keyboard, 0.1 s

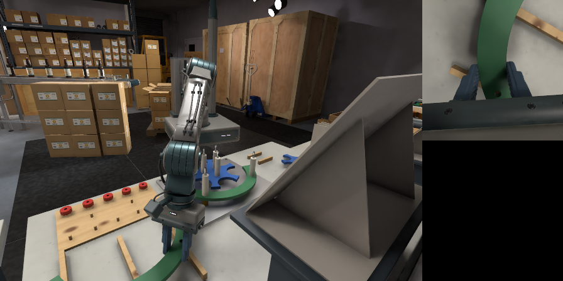R -74 418 366, -7 98 -19, -93 0 37, 38. Base. Camera 470, 1 36 93, 100 -2 0

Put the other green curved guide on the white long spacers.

> d9 r12 w8 x38
